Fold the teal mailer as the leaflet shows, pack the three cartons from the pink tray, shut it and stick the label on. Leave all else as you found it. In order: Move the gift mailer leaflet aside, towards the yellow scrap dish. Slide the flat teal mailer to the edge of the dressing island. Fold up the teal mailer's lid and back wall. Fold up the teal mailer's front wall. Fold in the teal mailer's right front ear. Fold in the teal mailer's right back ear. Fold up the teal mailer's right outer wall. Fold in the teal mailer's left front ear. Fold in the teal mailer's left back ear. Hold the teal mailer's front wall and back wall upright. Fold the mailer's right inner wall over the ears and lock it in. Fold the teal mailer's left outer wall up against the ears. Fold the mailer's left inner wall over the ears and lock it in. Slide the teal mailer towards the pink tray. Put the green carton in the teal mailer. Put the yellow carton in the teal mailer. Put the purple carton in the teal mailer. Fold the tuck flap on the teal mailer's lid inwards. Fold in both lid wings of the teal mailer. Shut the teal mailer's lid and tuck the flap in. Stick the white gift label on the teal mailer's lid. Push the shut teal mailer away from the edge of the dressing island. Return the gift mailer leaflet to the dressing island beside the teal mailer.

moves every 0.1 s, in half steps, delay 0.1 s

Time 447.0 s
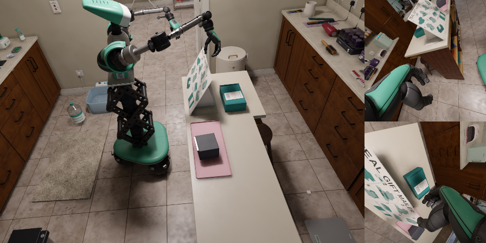C543 R529698612464571440586550507037t515520625i521573625m503572625r488573621l473575609e457665594 L469738758500600500438500579031t515476624i524430626m507430626r490460566l478461559e373694783

R463458446
R461470436
R468480447
R484490472
hold
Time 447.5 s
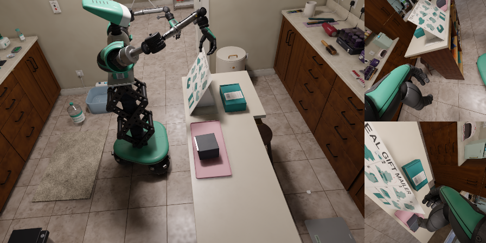C543 R521692600464571440587550507037t515520625i521573625m503572625r488573621l473575609e452661579 L469738757500600500438500578031t515476624i524430626m507430626r490460566l478461559e373694783

hold
hold
hold
hold
R498500496
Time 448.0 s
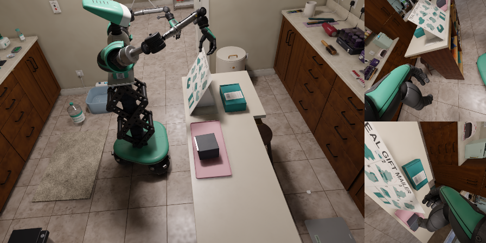C543 R522692600464571440586550507037t515520625i521573625m503572625r488573621l473575609e452661580 L469738758500600500438500579031t515476624i524430626m507430626r490460566l478461559e373694783

hold
hold
hold
hold
hold
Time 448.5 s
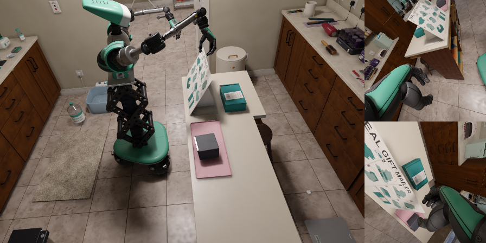C543 R521692600464571440586550507037t515520625i521573625m503572625r488573621l473575609e452661579 L469738758500600500438500578031t515476624i524430626m507430626r490460566l478461559e373694783

hold
hold
hold
hold
hold
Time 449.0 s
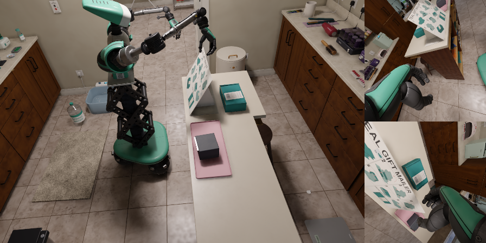C543 R521692600464571440586550507037t515520625i521573625m503572625r488573621l473575609e452661579 L469738758500600500438500578031t515476624i524430626m507430626r490460566l478461559e373694783

done
